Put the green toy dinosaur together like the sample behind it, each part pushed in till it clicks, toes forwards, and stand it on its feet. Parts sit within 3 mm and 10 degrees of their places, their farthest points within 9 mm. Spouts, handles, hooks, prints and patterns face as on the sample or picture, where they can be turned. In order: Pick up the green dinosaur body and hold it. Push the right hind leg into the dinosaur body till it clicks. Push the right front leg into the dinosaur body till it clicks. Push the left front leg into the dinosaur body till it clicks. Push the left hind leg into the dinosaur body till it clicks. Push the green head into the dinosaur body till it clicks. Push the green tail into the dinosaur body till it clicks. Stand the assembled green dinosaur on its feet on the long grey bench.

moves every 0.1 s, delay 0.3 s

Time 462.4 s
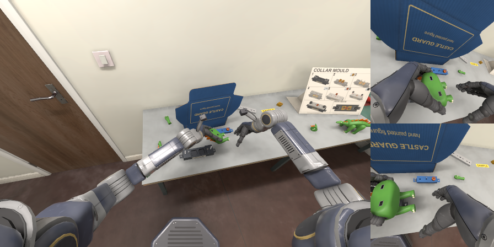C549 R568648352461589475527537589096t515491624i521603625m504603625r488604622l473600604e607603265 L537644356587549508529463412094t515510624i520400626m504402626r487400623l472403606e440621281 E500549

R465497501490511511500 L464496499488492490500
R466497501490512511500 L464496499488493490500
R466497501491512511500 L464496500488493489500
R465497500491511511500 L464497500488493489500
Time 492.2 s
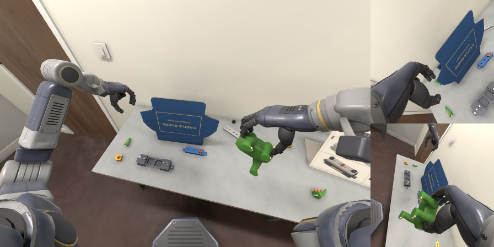C549 R550576298500600500429500571069t513506624i521588625m504591625r488583621l472585609e628560243 L437595356502600503448504415044t515482624i524424625m507424625r490460566l479461560e392591278 E500549

hold
hold
hold
B500502499
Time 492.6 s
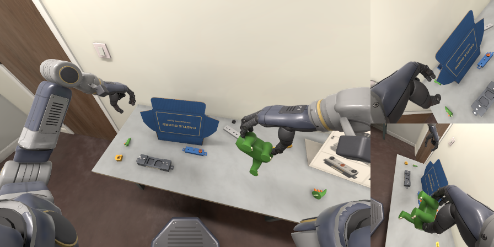C549 R550576298500600500429500571069t513506624i521588625m504591625r488583621l472585609e628560243 L436595356502600504448504415044t515482624i524424625m507424625r490460566l479461560e392591278 E500549

B499507495
B499514489
B498523482
B497531476
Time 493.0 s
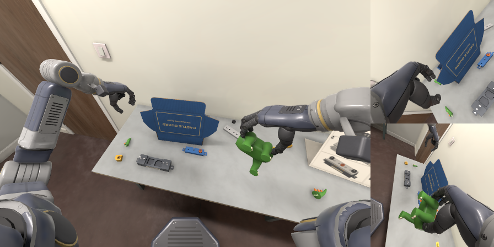C549 R550576299500600500429500571069t513506624i521588625m504591625r488583621l472585609e628560243 L436595356502600503448504415044t515482624i524424625m507424625r490460566l479461560e391591278 E500549

B497539470
B497545465
B497551460
B497556457
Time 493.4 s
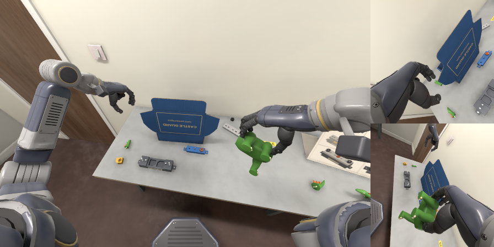C549 R550576298500600500429500570069t513506624i521588625m504591625r488583621l472585609e629559245 L435594356502600503448504415044t515482624i524424625m507424625r490460566l479461560e392591277 E500549

B496560453
B496563451
B497565449
B497566448
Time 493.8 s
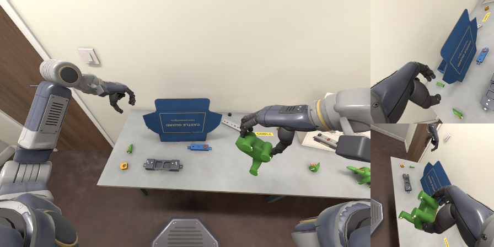C549 R550576299500600500429500570069t513506624i521588625m504591625r488583621l472585609e630560246 L436594356502600504448504415044t515482624i524424625m507424625r490460566l479461560e393591277 E500549

B496566448
Rt502523498 B496565449
B497563451
B497560454
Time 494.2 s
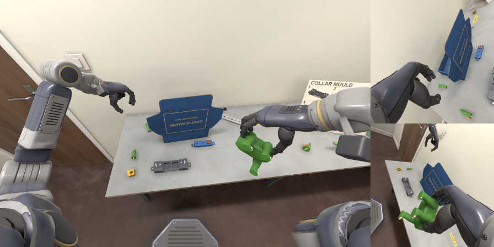C549 R551576299500600500429500571069t513506624i521588625m504591625r488583621l472585609e631560247 L436595356502600504448504415044t515482624i524424625m507424625r490460566l479461560e394591277 E500549

B497555457
B497549461
B497543466
B497537471
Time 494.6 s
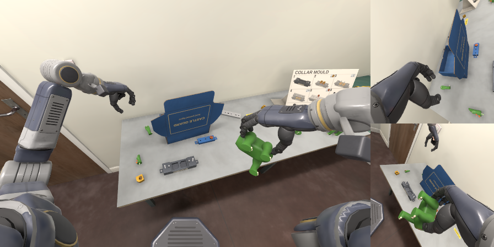C549 R551576299500600500429500571069t513506624i521588625m504591625r488583622l472585609e631560246 L436595356502600504448504415044t515482624i524424625m507424625r490460566l479461560e394591277 E500549

B497530477
B498522483
B499513490
hold
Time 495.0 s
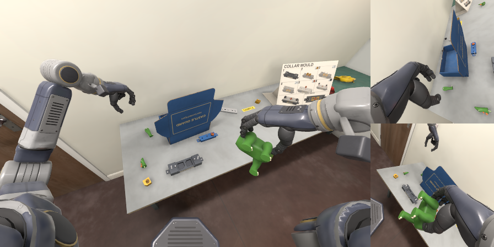C549 R551576299500600500429500571069t513506624i521588625m504591625r488583622l472585609e630560245 L436595356502600503448504415044t515482624i524424625m507424625r490460566l479461560e394591278 E500549

hold
hold
hold
R498498498500500500500
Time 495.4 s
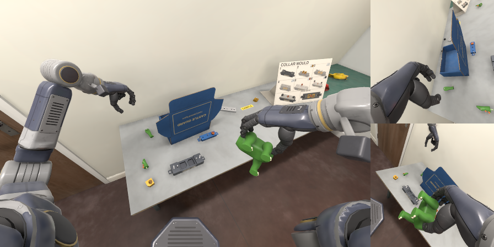C549 R551576299500600500429500570069t513506624i521588625m504591625r488583621l472585609e629560243 L437595356502600503448504415044t515482624i524424625m507424625r490460566l479461560e393591278 E500549

hold
hold
hold
hold
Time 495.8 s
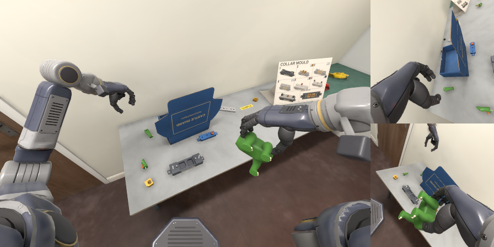C549 R550576299500600500429500571069t513506624i521588625m504591625r488583622l472585609e628560243 L436595356502600504448504415044t515482624i524424625m507424625r490460566l479461560e391591278 E500549

hold
R500502498 L500502499
R499507498e500507501 L499507499e500508501
R499512499e500513502 L499513498e500514501
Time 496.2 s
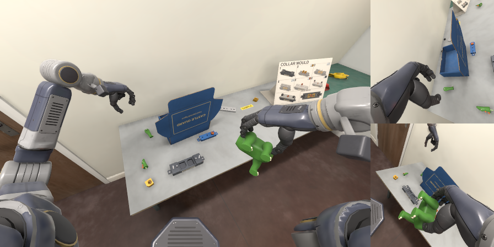C549 R550576299500600500429500571069t513506624i521588625m504591625r488583621l472585609e628560243 L436595356502600503448504415044t515482624i524424625m507424625r490460566l479461560e392591278 E500549

R500516499e500518502 L500517499e500518501
R500521499e500521501 L500521499e501521500
R500526499e500524499 L500526499e501524498
R500523499e500522500 L500523498e501522499
